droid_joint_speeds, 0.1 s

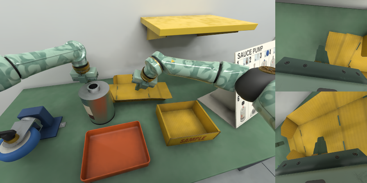R joints 101 23 -93 81 -120 67 -132, 653 -38 34, 38 33 -86, 0 -93 -36, 0. L joints 108 24 -102 58 124 -94 -119, 673 213 32, 10 0 -99, -1 -100 0, 0. Torso joints 231. Base. Camera 198 -6 412, 75 -6 -66, -7 -100 0

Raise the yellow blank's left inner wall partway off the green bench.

[-0.02, -0.02, -0.01, -0.21, 0.29, 0.03, -0.55, 1.00, -0.03, 0.11, -0.07, 0.25, 0.00, 0.02, 0.29, 1.00, 0.000, 0.000, 0.000, 0.00]
